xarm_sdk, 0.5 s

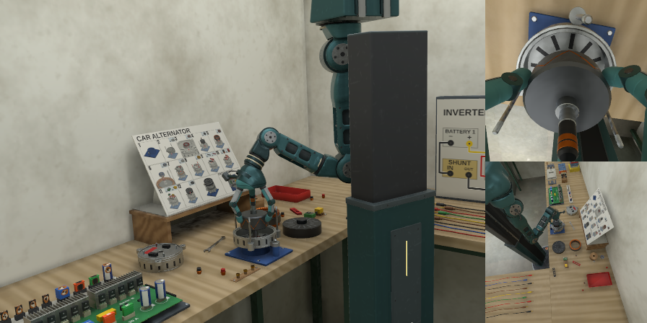R 191 264 123, 0 -1 -100, 0 -100 1, 79, tips 0 -47 151, 42 24 152, -42 24 152. Base. Camera -1051 967 552, 86 -47 -18, -49 -87 -6
arm.set_servo_cartesian([191.3, 264.4, 123.5, 179.6, 0.1, -0.1])
arm.set_gripper_position(456)
arm.move_thumb(0.0, -46.7, 151.5)
arm.move_index(42.2, 24.4, 151.8)
arm.move_middle(-41.9, 24.2, 152.3)
base.move(0.0, 0.0, 0.0)

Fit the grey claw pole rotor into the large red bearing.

arm.set_servo_cartesian([191.4, 264.6, 115.4, 179.6, 0.2, -0.1])
arm.set_gripper_position(372)
arm.move_thumb(0.0, -4.9, 135.2)
arm.move_index(-10.4, -5.8, 122.3)
arm.move_middle(9.7, -5.0, 122.9)
